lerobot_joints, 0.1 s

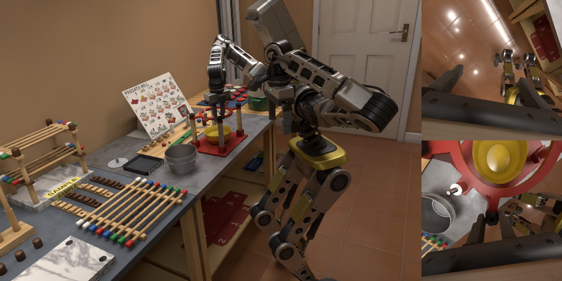R joints 140 50 -123 133 -62 76 145, 303 -178 188, 0 0 -100, -96 -27 0, 27. L joints 164 74 -117 124 134 -115 52, 240 299 326, 0 0 -100, -8 -100 0, 110. Torso joints 350. Base. Camera 630 1125 709, -19 -89 -43, -96 25 -10
{"right_j1.pos": 140.1, "right_j2.pos": 49.5, "right_j3.pos": -123.2, "right_j4.pos": 132.7, "right_j5.pos": -62.0, "right_j6.pos": 76.3, "right_j7.pos": 144.8, "right_grip.pos": 24, "left_j1.pos": 164.3, "left_j2.pos": 73.6, "left_j3.pos": -116.6, "left_j4.pos": 124.5, "left_j5.pos": 133.6, "left_j6.pos": -115.3, "left_j7.pos": 51.8, "left_grip.pos": 100, "t1.pos": 350.5, "forward.pos": 0.0, "left.pos": 0.0, "turn_left.pos": 0.0}

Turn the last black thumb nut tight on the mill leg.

{"right_j1.pos": 139.9, "right_j2.pos": 49.5, "right_j3.pos": -123.1, "right_j4.pos": 132.2, "right_j5.pos": -61.7, "right_j6.pos": 76.5, "right_j7.pos": 144.4, "right_grip.pos": 34, "left_j1.pos": 164.2, "left_j2.pos": 73.6, "left_j3.pos": -116.6, "left_j4.pos": 124.5, "left_j5.pos": 133.6, "left_j6.pos": -115.3, "left_j7.pos": 51.8, "left_grip.pos": 100, "t1.pos": 350.5, "forward.pos": 0.0, "left.pos": 0.0, "turn_left.pos": 0.0}
